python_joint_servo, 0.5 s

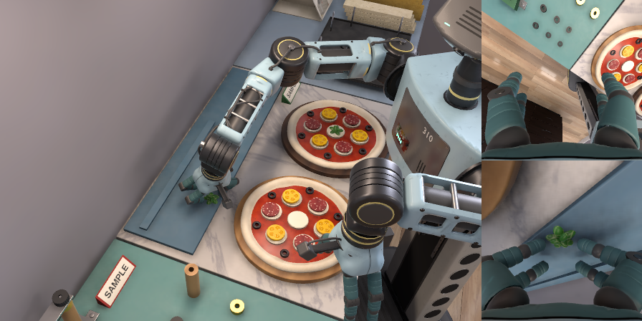R joints 96 10 -105 64 86 -92 37, 573 -109 14, 9 -33 -94, 96 27 0, 38, tips 19 -27 112, 19 27 112, -19 27 112, -19 -27 112. L joints -10 135 27 96 -44 95 -66, 417 318 266, 0 0 -100, 0 -100 0, 112, tips 19 66 131, 19 -66 131, -19 -66 131, -19 66 131. Torso joints 617. Base. Camera 676 659 964, -16 -66 -73, -98 22 2
right.servo_j([1.681, 0.182, -1.833, 1.123, 1.496, -1.607, 0.650])
right.gripper.move(0.038)
right.move_thumb(0.019, -0.027, 0.112)
right.move_index(0.019, 0.027, 0.112)
right.move_middle(-0.019, 0.027, 0.112)
right.move_ring(-0.019, -0.027, 0.112)
left.servo_j([-0.176, 2.360, 0.478, 1.678, -0.774, 1.659, -1.157])
left.gripper.move(0.112)
left.move_thumb(0.019, 0.066, 0.131)
left.move_index(0.019, -0.066, 0.131)
left.move_middle(-0.019, -0.066, 0.131)
left.move_ring(-0.019, 0.066, 0.131)
torso.move(0.617)
base.move(0.000, 0.000, 0.000)

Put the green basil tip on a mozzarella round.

right.servo_j([1.679, 0.180, -1.835, 1.121, 1.494, -1.605, 0.651])
right.gripper.move(0.008)
right.move_thumb(0.019, -0.017, 0.109)
right.move_index(0.019, 0.018, 0.109)
right.move_middle(-0.019, 0.016, 0.109)
right.move_ring(-0.019, -0.015, 0.109)
